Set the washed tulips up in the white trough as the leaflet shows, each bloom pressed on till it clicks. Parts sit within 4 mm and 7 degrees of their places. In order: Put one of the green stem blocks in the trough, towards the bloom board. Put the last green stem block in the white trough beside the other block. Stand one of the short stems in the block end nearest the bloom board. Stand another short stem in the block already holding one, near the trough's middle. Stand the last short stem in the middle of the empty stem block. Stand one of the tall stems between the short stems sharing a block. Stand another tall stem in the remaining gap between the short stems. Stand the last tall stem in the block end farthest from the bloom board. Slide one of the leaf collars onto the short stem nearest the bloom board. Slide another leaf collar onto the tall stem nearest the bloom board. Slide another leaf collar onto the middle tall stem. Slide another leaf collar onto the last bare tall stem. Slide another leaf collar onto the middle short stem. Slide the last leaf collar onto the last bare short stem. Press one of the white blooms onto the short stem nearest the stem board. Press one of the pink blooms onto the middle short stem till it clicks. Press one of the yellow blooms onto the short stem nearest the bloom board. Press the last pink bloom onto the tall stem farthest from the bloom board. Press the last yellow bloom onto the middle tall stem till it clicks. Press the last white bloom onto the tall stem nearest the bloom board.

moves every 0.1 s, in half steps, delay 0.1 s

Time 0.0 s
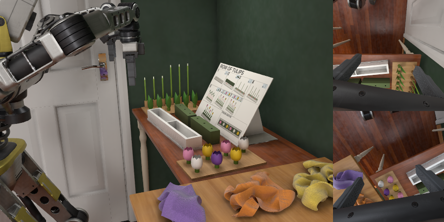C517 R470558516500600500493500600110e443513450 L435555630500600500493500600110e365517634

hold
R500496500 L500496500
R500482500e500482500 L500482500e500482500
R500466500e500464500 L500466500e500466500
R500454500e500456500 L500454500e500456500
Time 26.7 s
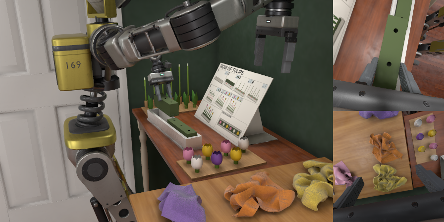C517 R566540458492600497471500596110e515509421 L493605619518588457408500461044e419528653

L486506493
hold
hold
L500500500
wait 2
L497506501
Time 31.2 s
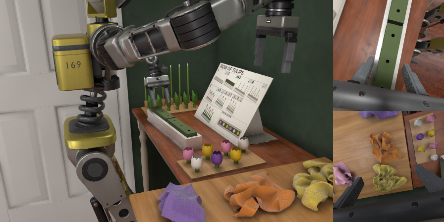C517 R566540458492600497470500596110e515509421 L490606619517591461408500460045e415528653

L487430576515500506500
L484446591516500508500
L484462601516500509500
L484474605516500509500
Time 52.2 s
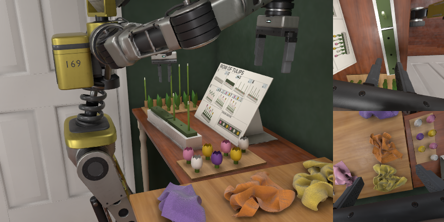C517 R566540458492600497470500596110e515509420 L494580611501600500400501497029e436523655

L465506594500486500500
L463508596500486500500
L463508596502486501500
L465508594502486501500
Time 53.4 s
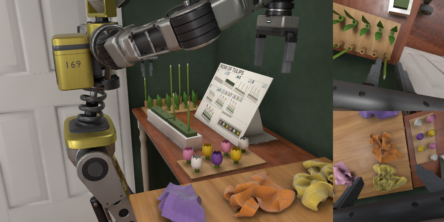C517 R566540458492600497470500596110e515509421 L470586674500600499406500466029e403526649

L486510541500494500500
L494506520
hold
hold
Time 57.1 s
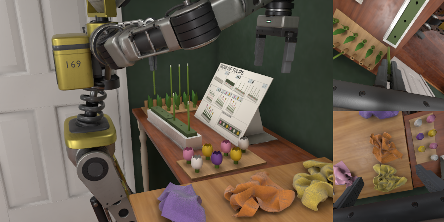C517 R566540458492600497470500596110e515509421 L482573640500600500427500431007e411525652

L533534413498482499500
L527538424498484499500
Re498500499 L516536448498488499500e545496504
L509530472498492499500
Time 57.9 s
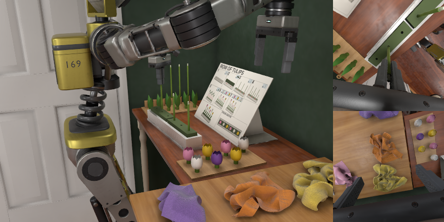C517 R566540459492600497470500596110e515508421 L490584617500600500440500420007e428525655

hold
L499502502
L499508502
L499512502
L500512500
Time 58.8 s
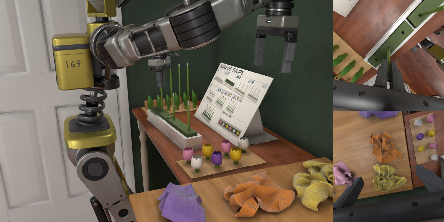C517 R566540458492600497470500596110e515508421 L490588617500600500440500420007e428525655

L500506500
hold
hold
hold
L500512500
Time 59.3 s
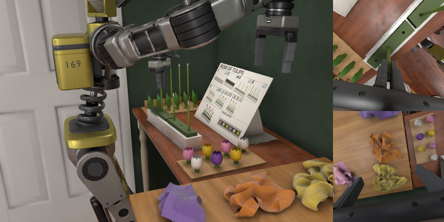C517 R566540458492600497470500596110e515508421 L490589617500600500440500420007e429526655

L500526500
L500536500
L500540500
L500536500
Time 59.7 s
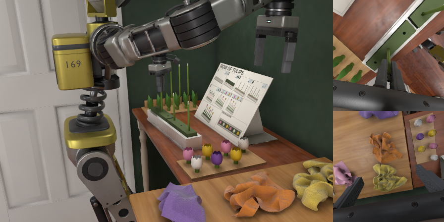C517 R566540458492600497470500596110e515508421 L490594617500600500440500420007e429527655

L500526500
L500514500
L500506500500500500517
hold
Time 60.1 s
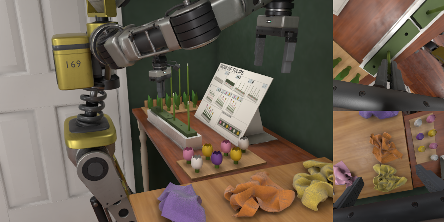C517 R566540458492600497470500596110e515508421 L490600617500600500440500420007e430528655

hold
hold
hold
hold
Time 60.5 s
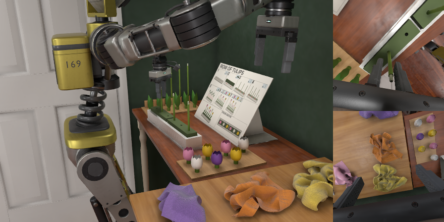C517 R566540458492600497470500596110e515508421 L490600617500600500440500420024e431528655

L500478500
L500456500
L500434500
L504420505500502500500
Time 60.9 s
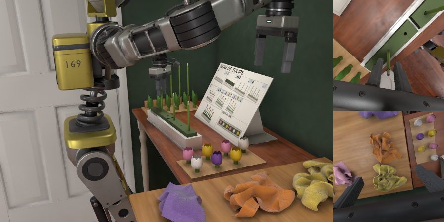C517 R566540458492600497470500596110e515508421 L490596617500600500440500420024e429527655

L517416524500510500500
L532424546499516502504
L542444570499518502500
L545462586502518501500
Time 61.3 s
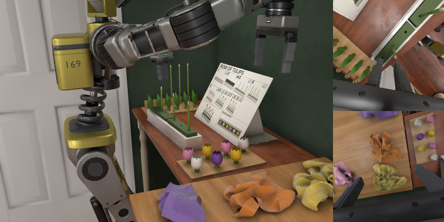C517 R566540458492600497470500596110e515508421 L494578623500600500435500424027e429524655

L543476597502518501500
L538484601500518500500
L531492604500518500500e516492499
L526496607501518498500e517492500
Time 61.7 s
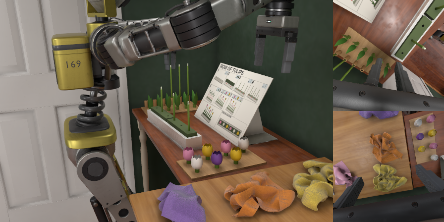C517 R566540458492600497470500596110e515508421 L503571643500600499425499434028e432523655

L520498608503518499500e520494499
L515502609503520499500
L509504610503520499500
L502508610503518499500
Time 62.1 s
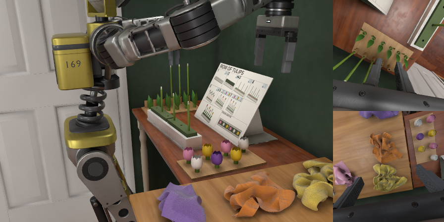C517 R566540458492600497470500596110e515508421 L507571667500600499416499445028e437522655

L491512605503518499500
L481514596503516499500
L477514569503512499500
L478512543502508501500
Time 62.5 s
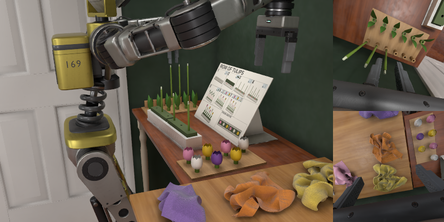C517 R566540458492600497470500596110e515508420 L506573689500600499410500457028e443522654

L485508521502504501500
hold
hold
hold
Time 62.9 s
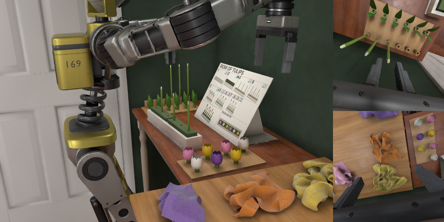C517 R566540458492600497471500596110e515508421 L502574695500600500408500460028e443523654

hold
L500516500
L500532500
L500548500
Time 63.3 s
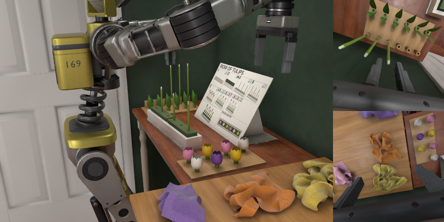C517 R566540458492600497471500596110e515508421 L502577695500600500408500460028e443523654

L500554500
L500548500
L500536500
L500520500
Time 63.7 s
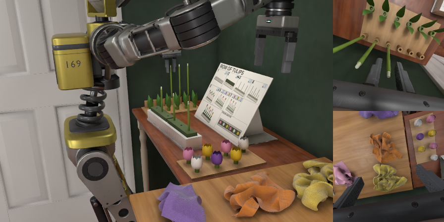C517 R566540459492600497470500596110e515508421 L502587695500600500408500460028e444526654

hold
hold
L500498500500500500472
hold
L500500500
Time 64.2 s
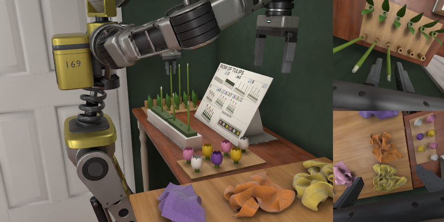C517 R566540458492600497470500596110e515508421 L502589695500600500408500460028e444527654

hold
hold
hold
L500482500
L500458500
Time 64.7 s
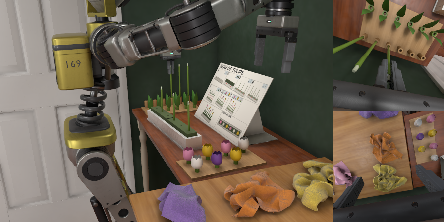C517 R566540458492600497470500596110e515508421 L502588695500600500408500460007e444527654

L500434500
L499418494500496500500
L502414472500486500500
L503420446500480500500e479474503
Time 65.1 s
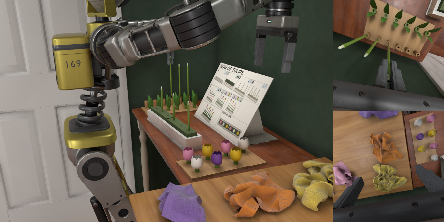C517 R566540459492600497471500596110e515508421 L502573694500600500409500458007e443523654

L504438423500476500500e472478502
L507458405499476502500
L505474397497476501500
L506482395497476501500
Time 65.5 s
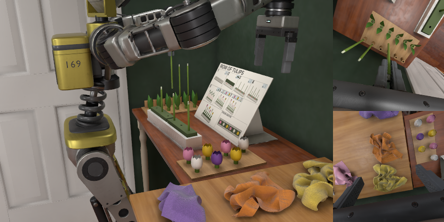C517 R566540458492600497471500596110e515508421 L504561676500600501418500442007e437519654

L507488394498476499500
L508492392498476499500
L507496391497476501500
L508498389499478502500
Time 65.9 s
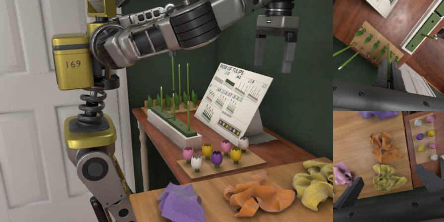C517 R566540458492600497471500596110e515508421 L505558653501600501430501428007e434519655

L510500390499478502500
L508502392497476501500e531490497
L507506391497476501500e541486494
L507506391498476499500e547486491
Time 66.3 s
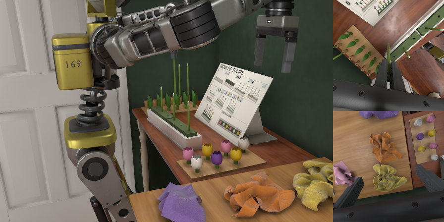C517 R566540458492600497470500596110e515508421 L507558629500600501444500417007e440518654

L507508394498476499500e555484487
L507510394499476502500
L507512394499476502500
L507514394498476499500
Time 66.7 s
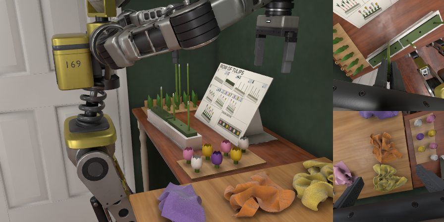C517 R566540459492600497470500596110e515508421 L508560605499600501460500408007e452515651

L506518395498476499500
L506522395498476499500
L507528401500476500500e578490454
L506530410499478502500e570490451
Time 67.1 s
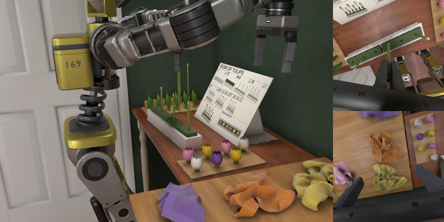C517 R566540459492600497470500596110e515508421 L510564582500600500477500403007e469513644

L505528436498484499500e549502463
L503526463498490499500e529510479
L501516484
L501504496500498500500
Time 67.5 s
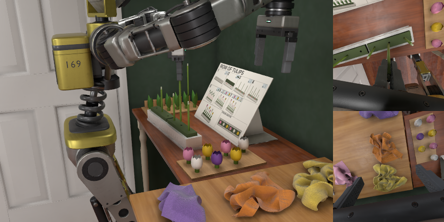C517 R566540459492600497470500596110e515508421 L510570569499600500488500401007e481512635

L500500500
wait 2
L500502500
L502506501
L502510501
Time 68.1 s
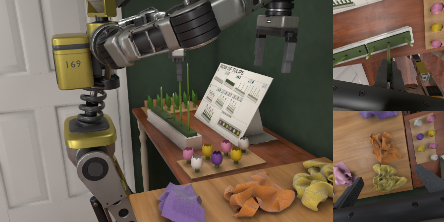C517 R566540458492600497470500596110e515508421 L511571569500600500488500401007e482513635

L501512498
L501512498
L500510500
L500510500
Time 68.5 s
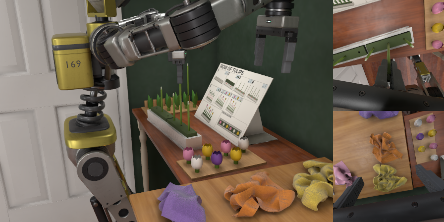C517 R566540458492600497471500596110e515508421 L511573569499600500488500401007e482514635

L500510500
L500508500
hold
hold
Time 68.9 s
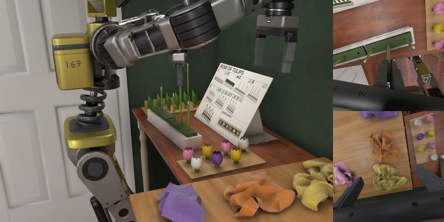C517 R566540458492600497471500596110e515508421 L511575569500600500488500401007e482515635

L500512500
L500526500
L500536500
L500540500
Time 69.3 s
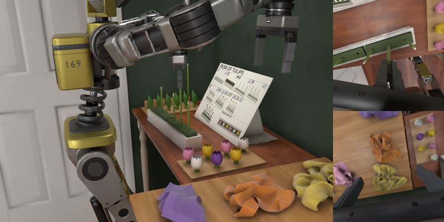C517 R566540458492600497470500596110e515508421 L511578569499600500488500401007e483517635

L500536500
L500526500
L500516500
L500506500500500500517
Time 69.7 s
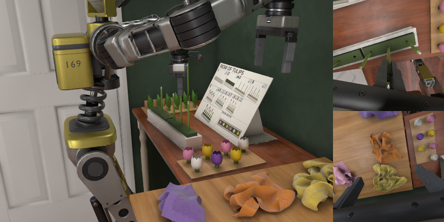C517 R566540458492600497470500596110e515508421 L511586569499600500488500401007e483521635

hold
hold
hold
hold
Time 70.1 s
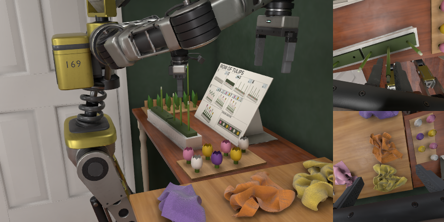C517 R566540458492600497470500596110e515508421 L511586569499600500488500401024e483521635

hold
hold
L500478500
L500456500
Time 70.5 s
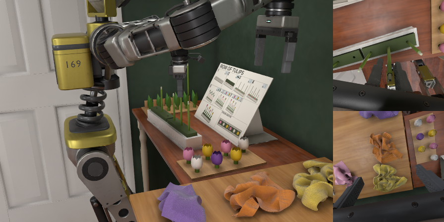C517 R566540458492600497470500596110e515508421 L511586569499600500488500401024e483521635

L500434500
L501418506500504500500
L501418530500512500500e470460519
L499430558500518500500e451470532
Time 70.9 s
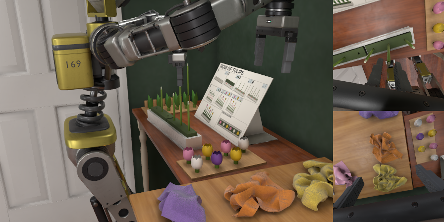C517 R566540458492600497470500596110e515508421 L511573570500600500487500401024e482515635

L501450583500522500500e437490542
L503468602500524500504e427506547
L504482607500524500500e423512545
L503490609502524501500e429514536
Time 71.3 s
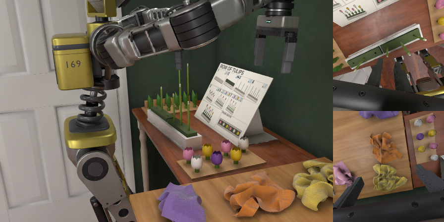C517 R566540458492600497471500596110e515509421 L511561587500600500471500404026e468512644

L503494609502524501500e434516530
L503496609500524500500e438514523
L502500610500524500500
L502502610502524501500
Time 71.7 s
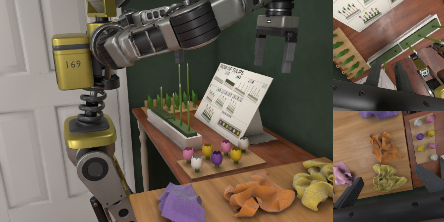C517 R566540458492600497471500596110e515508421 L512559611500600499454499411028e453515651

L503504609502524501500
L503504609501524498500
L503506609501526498500
L503508609503526499500
